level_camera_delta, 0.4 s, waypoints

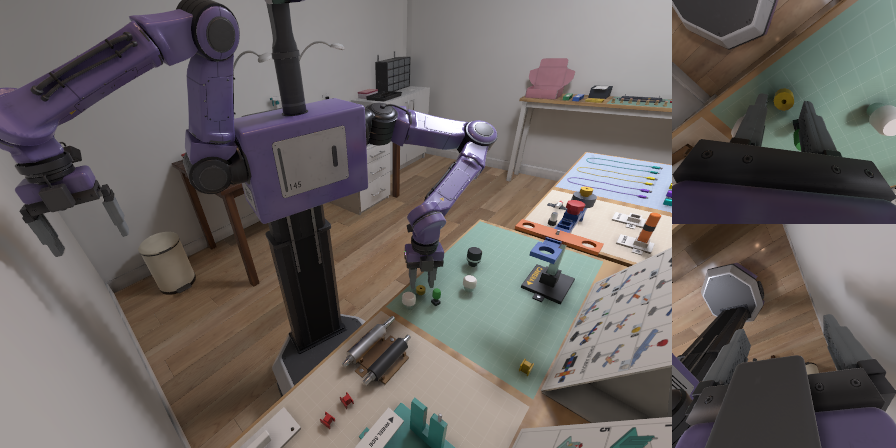R -478 285 476, 0 100 0, -88 0 -48, 94. L 183 638 669, -1 100 0, 100 1 -2, 41. Base. Camera 682, -5 53 85, 100 10 0

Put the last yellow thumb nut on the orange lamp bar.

R500500500 L499527500500500500500
